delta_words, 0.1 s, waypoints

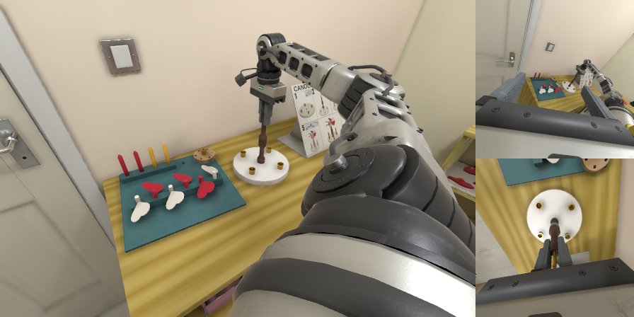R 86 299 612, 0 100 0, -52 0 85, 13. L -346 -7 -64, 9 17 98, 98 -20 -5, 110. Base. Head -58 37. Camera 492, 0 59 80, 100 0 0

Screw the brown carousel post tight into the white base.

R down 10 cw 29 close 13 L away 2 tipaway 0 B500500500 E505499
